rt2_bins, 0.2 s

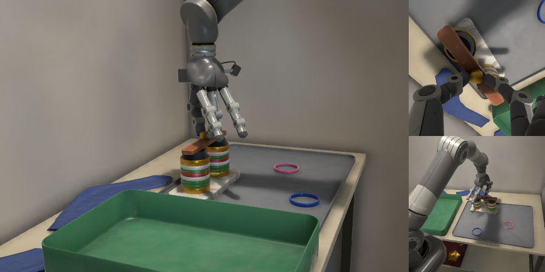R 699 -1 158, 0 0 -100, -92 40 0, 25, tips 0 -26 176, 30 124 157, 0 23 178, -30 125 157. Camera -20 888 433, 61 -75 -25, -78 -63 -2

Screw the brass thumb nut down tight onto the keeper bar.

0 128 128 128 128 128 105 215 128 127 128 128 128 128 128 129 128 128 127 128
